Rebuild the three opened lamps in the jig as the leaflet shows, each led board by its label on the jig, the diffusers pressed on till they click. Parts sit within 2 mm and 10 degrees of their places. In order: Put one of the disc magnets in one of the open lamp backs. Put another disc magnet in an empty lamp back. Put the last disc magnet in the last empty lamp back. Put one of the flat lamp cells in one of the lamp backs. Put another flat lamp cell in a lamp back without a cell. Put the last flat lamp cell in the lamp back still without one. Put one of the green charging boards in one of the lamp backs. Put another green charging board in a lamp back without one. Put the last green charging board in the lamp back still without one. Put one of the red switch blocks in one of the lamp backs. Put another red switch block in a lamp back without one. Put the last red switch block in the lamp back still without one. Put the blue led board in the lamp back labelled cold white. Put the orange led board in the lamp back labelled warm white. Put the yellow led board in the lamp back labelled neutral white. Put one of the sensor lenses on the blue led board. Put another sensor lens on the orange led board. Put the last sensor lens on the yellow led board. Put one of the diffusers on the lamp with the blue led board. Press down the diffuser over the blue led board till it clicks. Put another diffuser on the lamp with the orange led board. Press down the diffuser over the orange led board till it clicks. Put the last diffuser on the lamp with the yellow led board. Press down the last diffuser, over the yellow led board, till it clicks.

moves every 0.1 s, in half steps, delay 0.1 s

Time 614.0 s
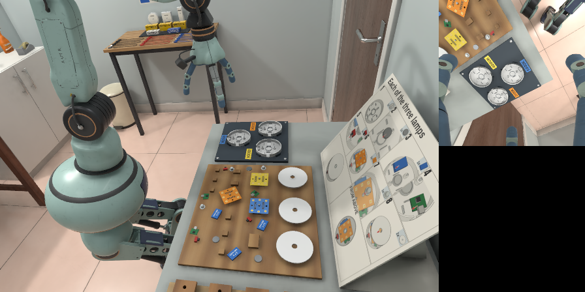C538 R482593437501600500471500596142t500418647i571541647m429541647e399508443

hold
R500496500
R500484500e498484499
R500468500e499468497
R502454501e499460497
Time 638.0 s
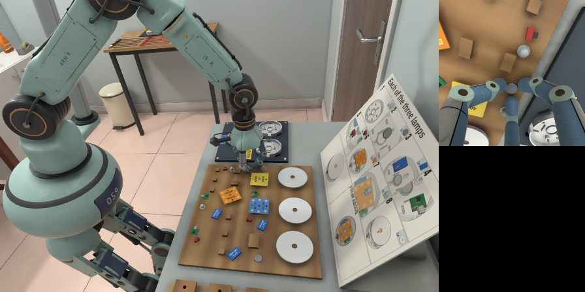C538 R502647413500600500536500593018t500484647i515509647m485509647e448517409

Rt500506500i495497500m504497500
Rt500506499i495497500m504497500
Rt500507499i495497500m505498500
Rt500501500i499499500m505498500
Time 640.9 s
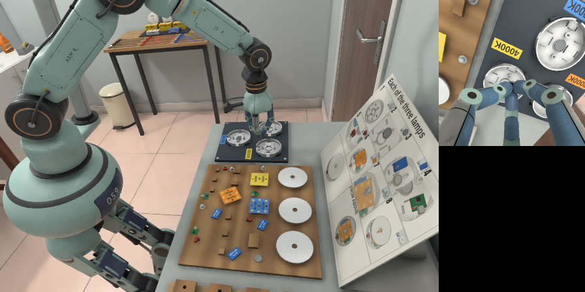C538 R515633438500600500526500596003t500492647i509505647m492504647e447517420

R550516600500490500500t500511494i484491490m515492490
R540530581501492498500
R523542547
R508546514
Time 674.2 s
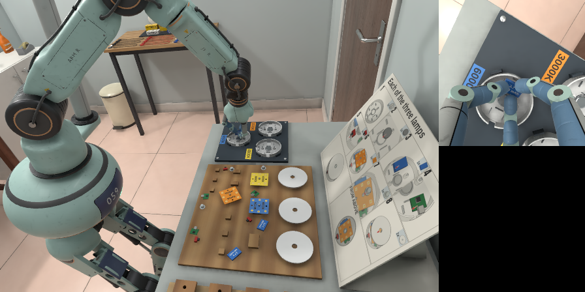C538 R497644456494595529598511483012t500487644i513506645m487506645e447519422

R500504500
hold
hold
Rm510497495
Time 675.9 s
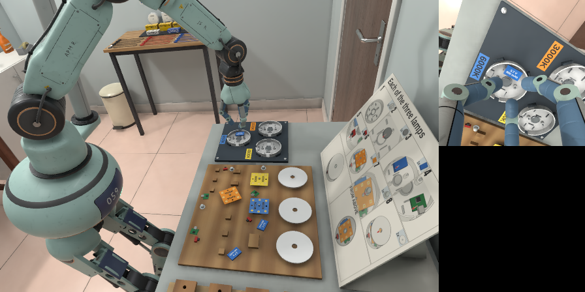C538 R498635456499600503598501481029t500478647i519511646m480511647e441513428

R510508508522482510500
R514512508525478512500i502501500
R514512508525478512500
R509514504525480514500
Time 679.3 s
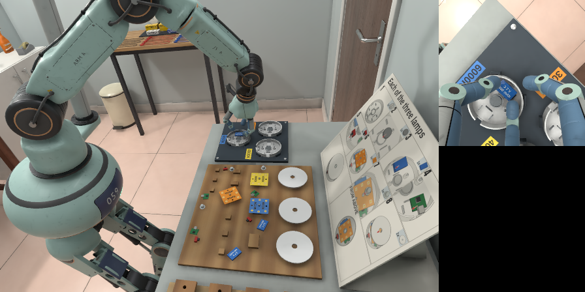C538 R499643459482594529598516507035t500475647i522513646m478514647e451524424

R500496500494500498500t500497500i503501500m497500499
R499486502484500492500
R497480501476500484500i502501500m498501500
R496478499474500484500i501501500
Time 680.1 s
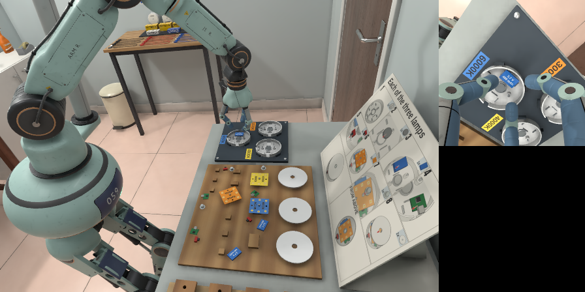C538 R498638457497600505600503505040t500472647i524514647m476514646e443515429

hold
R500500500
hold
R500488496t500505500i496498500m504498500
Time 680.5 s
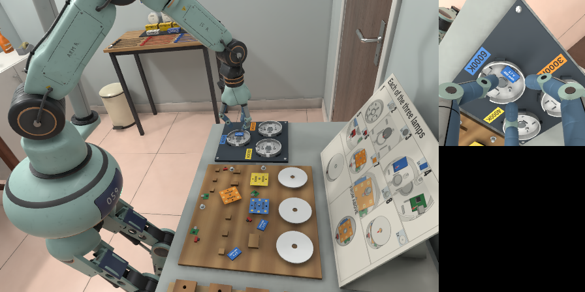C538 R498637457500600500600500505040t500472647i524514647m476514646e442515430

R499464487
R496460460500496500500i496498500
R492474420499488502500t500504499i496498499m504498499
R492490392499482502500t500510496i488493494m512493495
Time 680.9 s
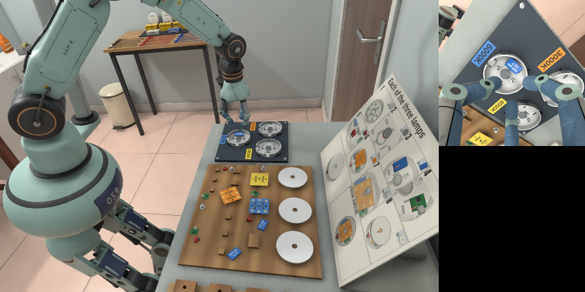C538 R498631453500600500600500506032t500477647i521512647m479512646e439511427

R489498382500480500500t500503499i496498499m503498499
R488502380500480500500t500497501i502501502m498501502
R488502380500480500500i506503503
R490502381499480502500
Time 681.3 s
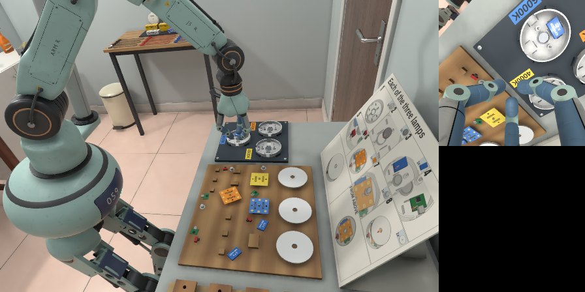C538 R495630428500600500598500520021t500481645i515509645m484509645e436506415

R490502381497480501500
R488504380497478501500
R488504380500478500500
R489504382500480500500
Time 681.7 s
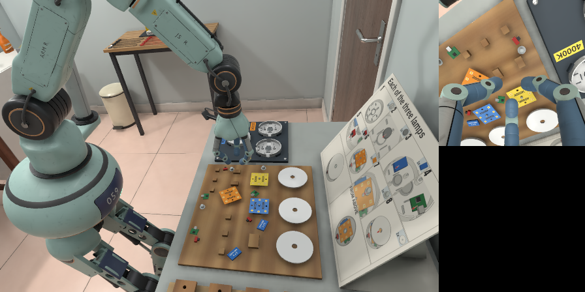C538 R493631401499600500593500536028t500477646i519511646m481511647e435504404

R488504380498480499500
R488502380498480499500
R490502381497480501500
R490504381497480501500
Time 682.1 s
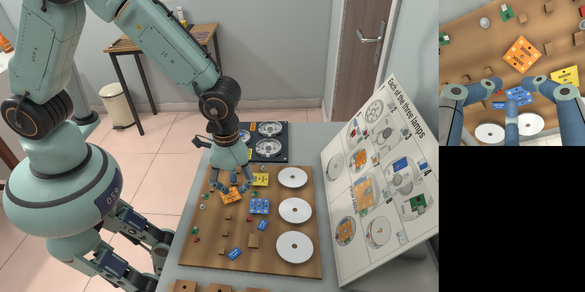C538 R490631375500600501587500550029t500477646i519511646m481511647e434505392

R489506382498480499500
R490516391500484500500
R491530411
R494540442
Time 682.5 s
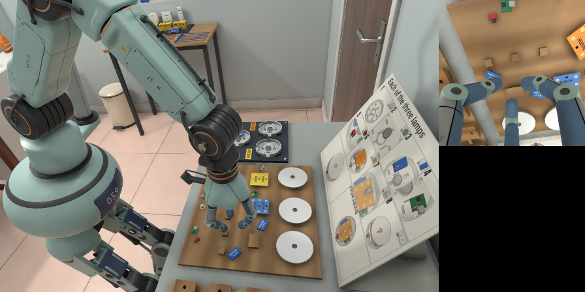C538 R488633349500600501579500561029t500477646i519511646m481511647e435510380

R497544475
R500536496
hold
R502504501498500499500
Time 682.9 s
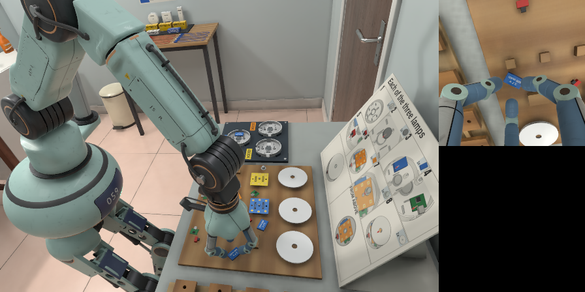C538 R487642342499600501579500562029t500477646i519511646m481511647e438516374

R499500502
hold
R499502502
R501506503500498500500
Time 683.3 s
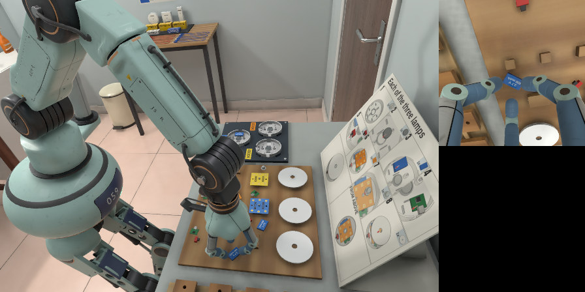C538 R487642342500600500579500562029t500477646i519511646m481511647e438516375

R500510504
R499512504
R499512502
R500510500
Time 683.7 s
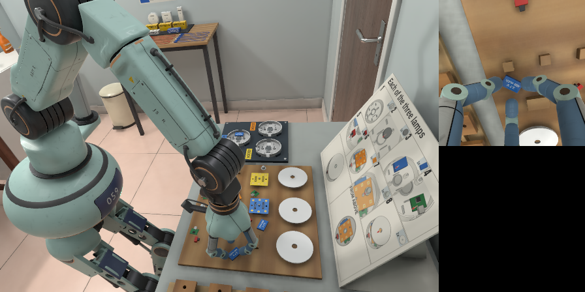C538 R487644343500600500578500563029t500477646i519511646m481511647e439517375

R500510500
R500508500
R500506500
R500506500
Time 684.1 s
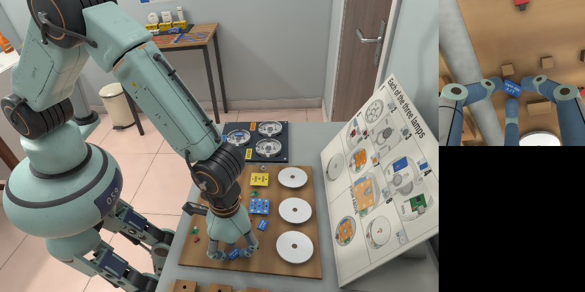C538 R487646343500600500578500563029t500477646i519511646m481511647e440518374

R500506500
R500506500
R500506500
hold
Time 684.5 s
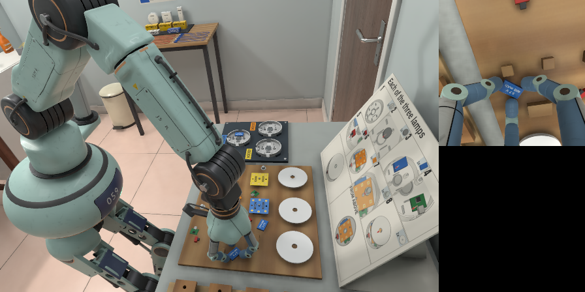C538 R487647343500600500578500563028t500477646i519511646m481511646e441519374

R500500500
R500500500500500500500m499501500
Rm499501500
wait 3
R498500499
R498498499t500506500i495498500m504498500
Rt500501500i498499500m501499500
Rt500505498i494497497m506496497
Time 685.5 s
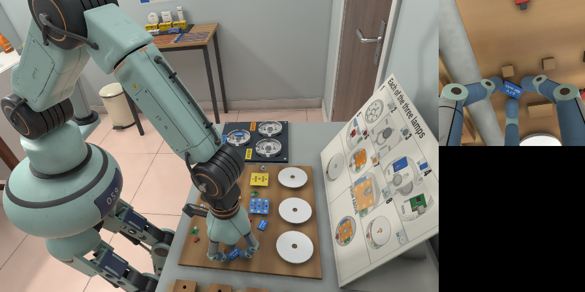C538 R487647343500600500578500563027t500479647i519511646m481511646e440519374

Rt500508496i490494495m511494495
Rt500504501i497498501m503498501
Rt500501502i504503502m496503502
Rt500500502
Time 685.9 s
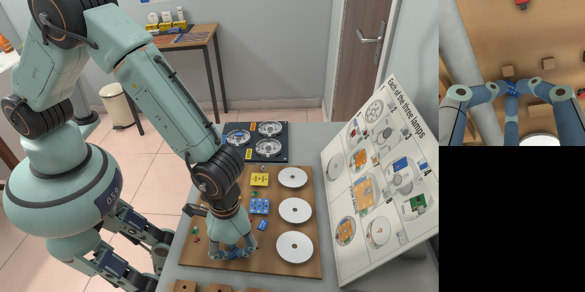C538 R487647343500600500578500563014t500486644i514507645m486507645e440519374

Rt500499500i498499499m502499499
Rt500503499i491495497m509495497
Rt500506497i487492494m513492494
Rt500506497i489493495m511493495
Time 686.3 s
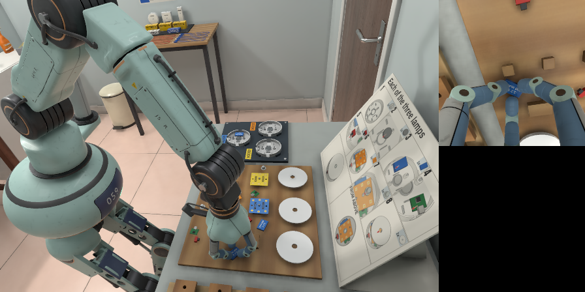C538 R487647343500600500578500563014t500487645i513508645m486508645e440519374

Rt500506497
hold
hold
R500498500i489496494
R500494500
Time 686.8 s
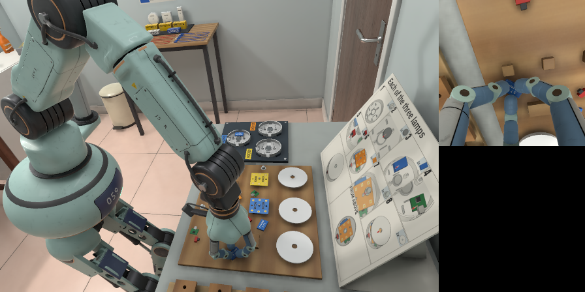C538 R487647343500600500578500563012t500487645i513505646m486506646e440519374

R500488500
R500478500
R502456501
R501438509500498500500
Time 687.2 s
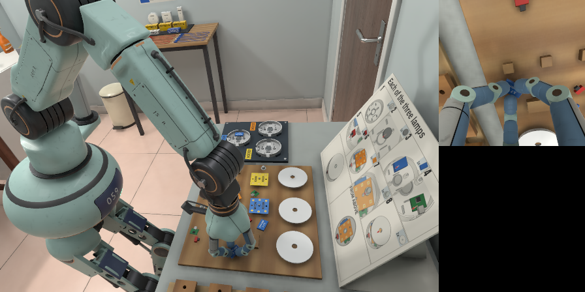C538 R487644343500600500578500563011t500488645i513505645m486506646e439517375

R507430543500488500500
R514434580500474500500
R518446605500458500500
R520460617502444501500
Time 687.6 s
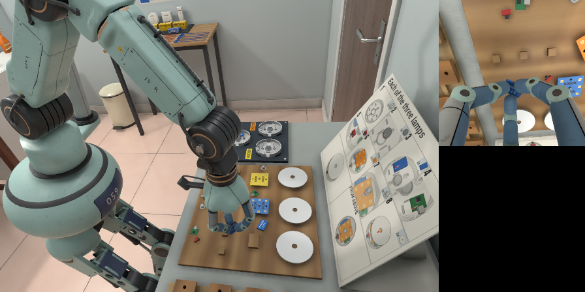C538 R488630352500600499571500570011t500488645i513505645m486506646e433508382

R519466623502438501500
R519468623502438501500
R519466623502438501500
R520468621502440501500
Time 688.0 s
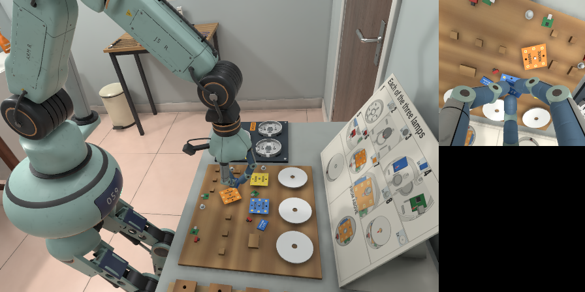C538 R493622378500600499534500594011t500488645i513505645m486506646e430502395

R519468619502440501500
R521466624502438501500
R520468621502440501500
R519468623502438501500
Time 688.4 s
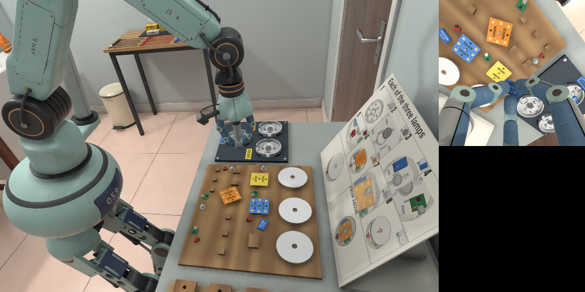C538 R497614405500600499488501599011t500488645i513505645m486506646e428499406

R519468619502440501500
R519468623502438501500
R519468623503438499500
R520468621503440499500
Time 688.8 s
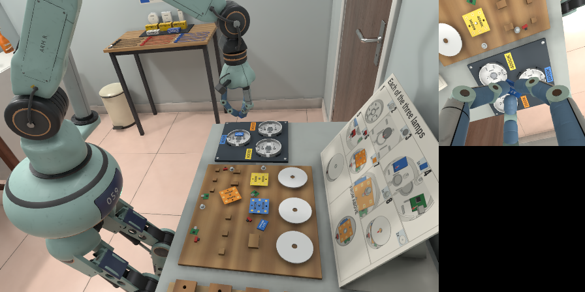C538 R501607432500600499444500583011t500488645i513505645m486506646e429500415

R520468621502440501500
R520468621502440501500
R518472610502444501500
R516476594500452500500m512496494
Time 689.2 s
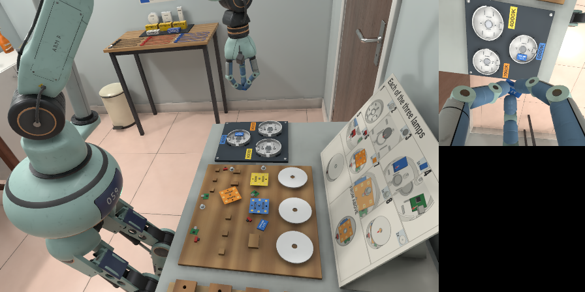C538 R505600459500600500413500549011t500488645i513505645m486505646e432505426

R511480573501464498500
R508486552503474499500
R503494525502486501500
R502498507
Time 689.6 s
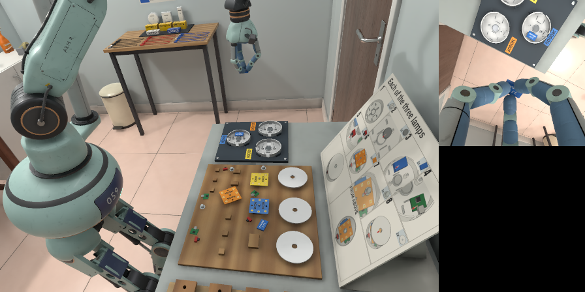C538 R508595476500600500402500521010t500489644i513505645m486505646e435510435

hold
hold
R500500500
B500495499
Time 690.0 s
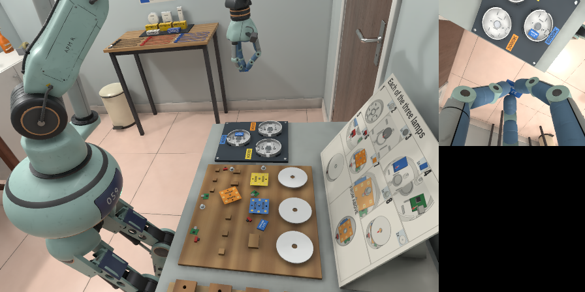C538 R508595477500600500402500519010t500489644i513505645m486505646e436510435

B500488498
B501480497
B501473496
B501470496
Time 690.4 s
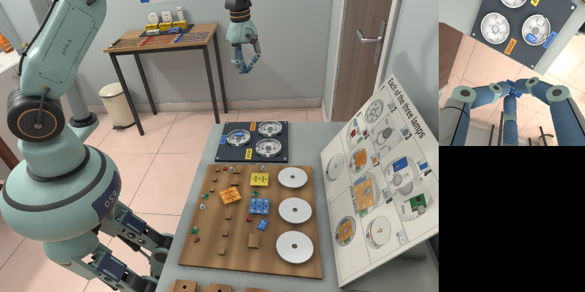C538 R508595472500600500402500520010t500489644i513505645m486505646e435510430

B501472496
B501476496
B501482497
B500489499
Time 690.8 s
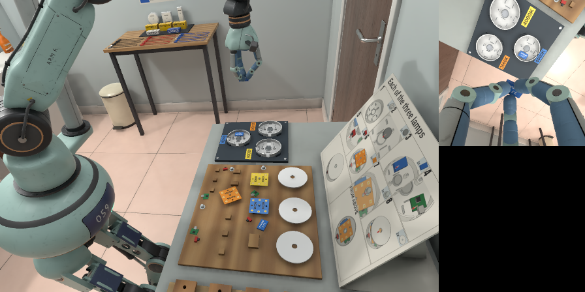C538 R507595457500600500402500521010t500489644i513505645m486505646e434510417

hold
hold
hold
hold
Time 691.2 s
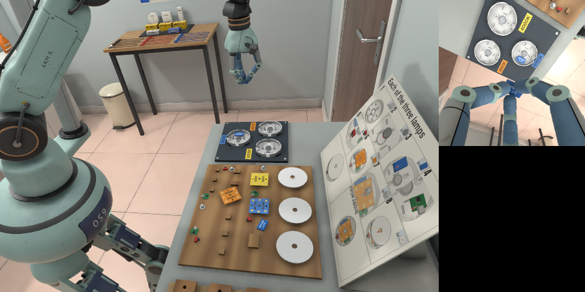C538 R506595455500600500402500521010t500489644i513505645m486505646e433510414

hold
hold
hold
R507494503503500499500
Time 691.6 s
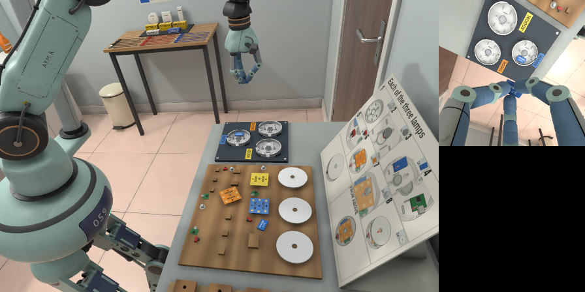C538 R506595455500600500402500521010t500489644i513505645m486505646e433510415

R515496506505500498500
R527532513509500493500
R538576519512500490500
R544600519515500489500
